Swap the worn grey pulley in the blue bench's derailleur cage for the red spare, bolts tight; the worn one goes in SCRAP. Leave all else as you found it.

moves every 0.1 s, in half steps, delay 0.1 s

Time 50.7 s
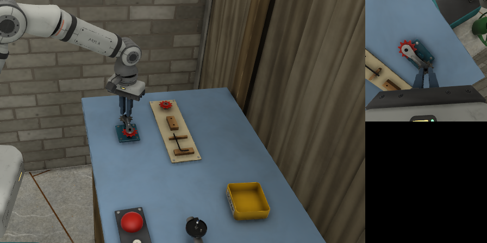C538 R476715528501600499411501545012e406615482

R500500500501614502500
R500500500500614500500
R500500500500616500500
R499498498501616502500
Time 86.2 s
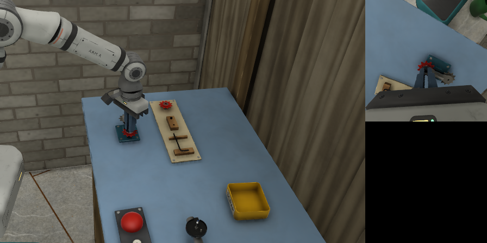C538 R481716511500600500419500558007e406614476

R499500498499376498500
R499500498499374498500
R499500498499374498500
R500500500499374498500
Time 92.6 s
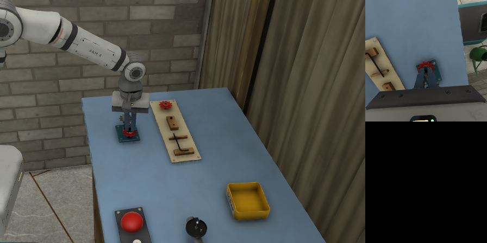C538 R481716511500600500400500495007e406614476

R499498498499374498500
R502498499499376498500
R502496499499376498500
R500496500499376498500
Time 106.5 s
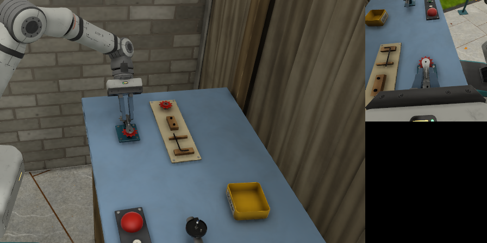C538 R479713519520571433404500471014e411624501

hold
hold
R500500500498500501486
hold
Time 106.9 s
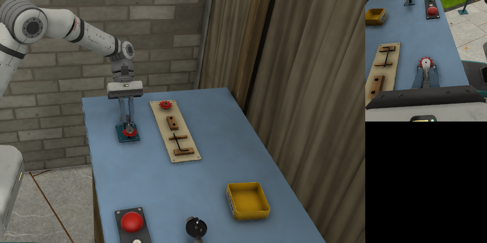C538 R479715518520571433404500471014e412624501

hold
hold
hold
hold
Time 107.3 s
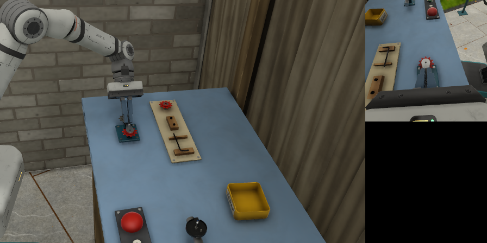C538 R479715518520571432404499471004e412625501

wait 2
R500498500
R500494500
R500490500
R503488501
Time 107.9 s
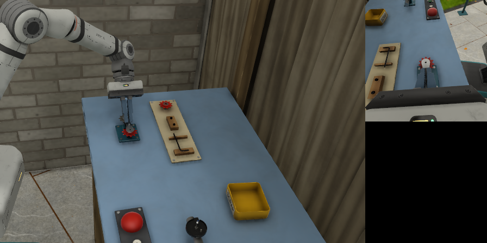C538 R479714518520571432404499471004e412625501

R515490509
R528492517
R546500527
R557510532
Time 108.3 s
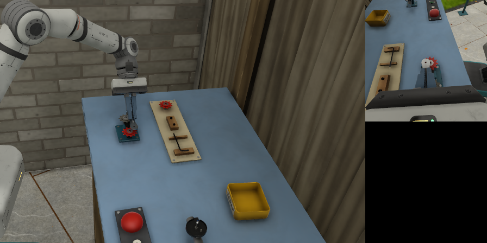C538 R483712520520571432404499471004e413626502

R556526530
R545538525
R528542517501500497500
R517542511
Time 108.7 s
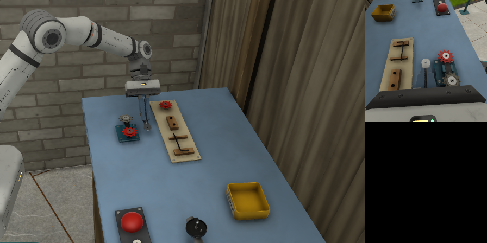C538 R494718526519571432404499472004e421634508

R505534504
R501524502
R500514500
R500508500
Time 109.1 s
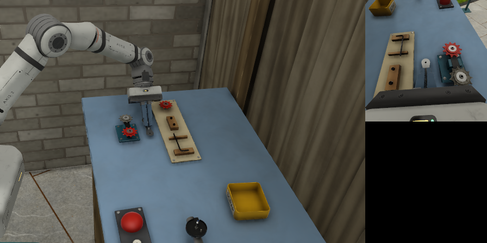C538 R495725527520571432404500472004e424638510

R500504500
R500502500500500500512
hold
hold
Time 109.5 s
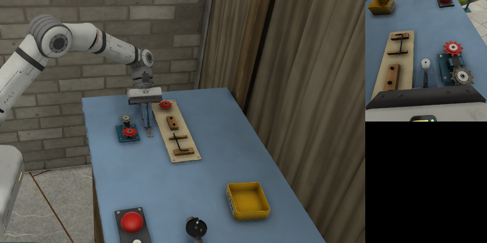C538 R495726527520571432404500472011e425639511

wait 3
R498496501
R498490501
R498482504
R494474506500498500500
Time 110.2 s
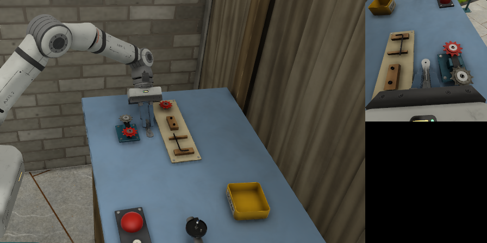C538 R495725527520571432404500472016e424639510

R488462508501492502500
R480450506501486502540
R463448503503474501540
R451456501503460501540
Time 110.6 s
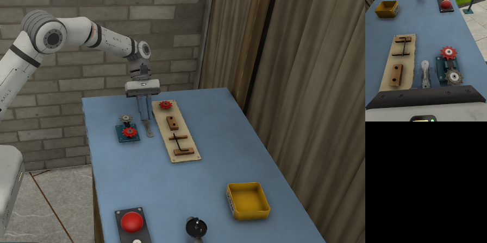C538 R493717529523571434406500467016e420634509

R436472501502452499535
R435492502499452498500
R443506501497460499500
R460510500497472499500
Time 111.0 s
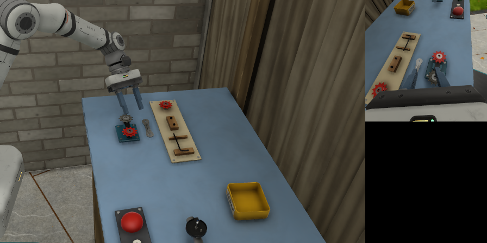C538 R481711529543572445421500439050e405621500

R478508500497486499500
R490506499
R498504501500498500500
hold
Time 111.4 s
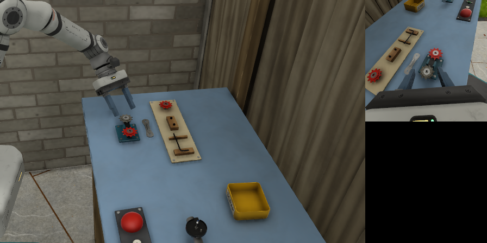C538 R475713529550570450430499429058e400618498

hold
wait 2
R502506496
R506512494
R507522493
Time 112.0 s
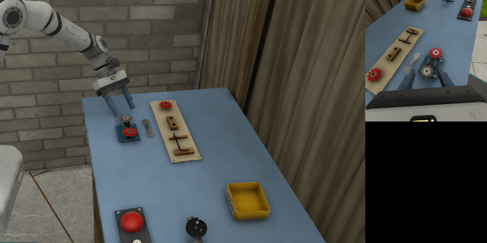C538 R476714529551571450430500429058e400618498

R509526492500502500500
R507522493
R506514494
hold
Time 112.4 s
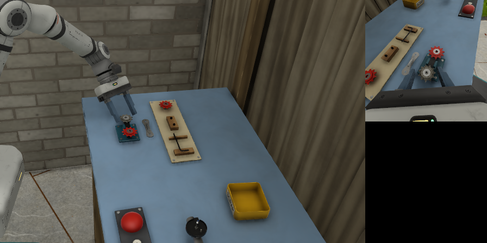C538 R477718527550571450429500429058e402620499

R501502497
hold
R500500500500500500460
R500500500500500500460
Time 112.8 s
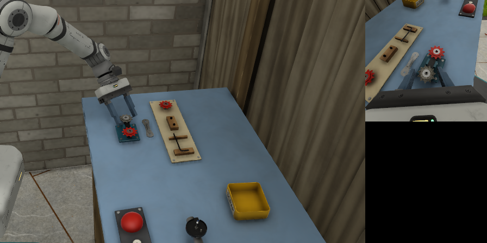C538 R478719527550571450429500429058e403620499

R500500500500500500460
R500498500500500500460
R500498500500500500490
R500500500500500500490
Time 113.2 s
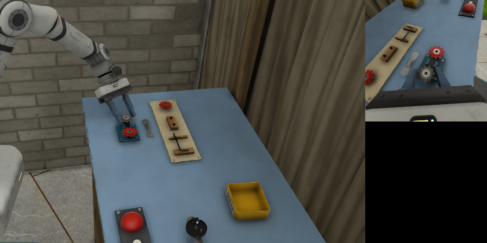C538 R478719527550571450429500429046e403620499

R500500500500500500490
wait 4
R500498500
R500496500
R500492500
R500488500
R500484500
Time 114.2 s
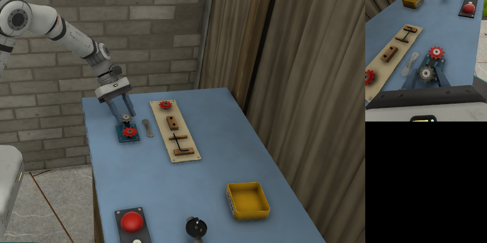C538 R478718527550571450429500429046e402620499

R503482498
R514484488501498502500
R528488477501496502500
R549494461501496502500
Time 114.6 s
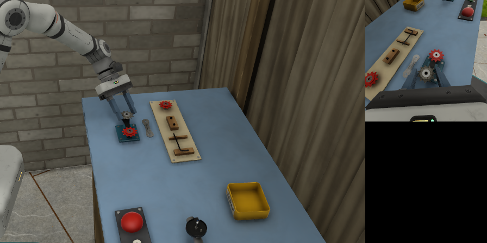C538 R479715526550571450430499429046e402618497

R566496447501494502500
R580498436501492502500
R585500430503492501500
R588500430503492501500
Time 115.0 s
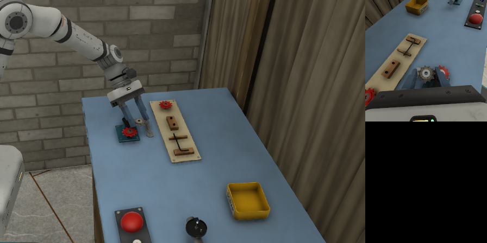C538 R491714516551572453433499426046e406618492

R588500430501492502500
R588500430501490502500
R588500430501492502500
R587500428501492502500
